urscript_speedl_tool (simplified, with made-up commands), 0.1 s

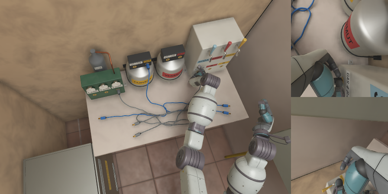R 575 885 337, -10 -25 96, 63 73 26, 17, tips 24 32 133, 25 85 136, 9 54 93. L 358 1172 635, 35 51 79, 58 -78 24, 4, tips 24 -38 135, 27 -69 136, 9 -56 79. Base. Camera 1243, 0 93 37, 100 0 0

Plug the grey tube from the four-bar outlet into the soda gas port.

right: speedl(in_tool([0.000, 0.000, 0.000, 0.00, 0.00, 0.00]), a=5)
right: rq_move(219)
right: set_thumb([0.000, 0.000, 0.000])
right: set_index([0.000, 0.000, 0.000])
right: set_middle([0.000, 0.000, 0.000])
left: speedl(in_tool([0.000, 0.000, 0.000, 0.00, 0.00, 0.00]), a=5)
left: rq_move(255)
left: set_thumb([0.000, 0.000, 0.000])
left: set_index([0.000, 0.000, 0.000])
left: set_middle([0.000, 0.000, 0.000])
set_base([0.000, 0.000, 0.00])
